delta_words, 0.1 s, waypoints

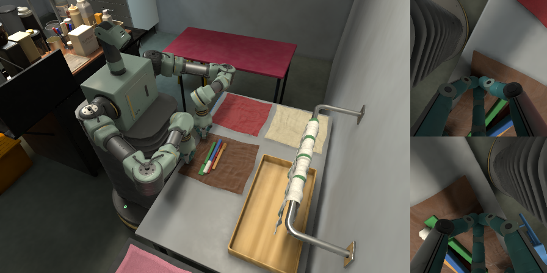R -122 960 755, 0 100 0, -11 0 99, 0, tips 0 -8 147, 6 3 148, -7 4 147. L -49 960 907, 0 100 0, 81 0 58, 0, tips 0 9 147, 7 -4 148, -7 -4 148. Base. Camera 1769, -3 73 68, 100 4 0

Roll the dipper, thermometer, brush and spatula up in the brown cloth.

R left 1 up 4 near 2 tipaway 0t500497500i503502499m498502500 L left 3 up 4 near 4 cw 1 open 2t500504499i504498499m496497499 B501500500
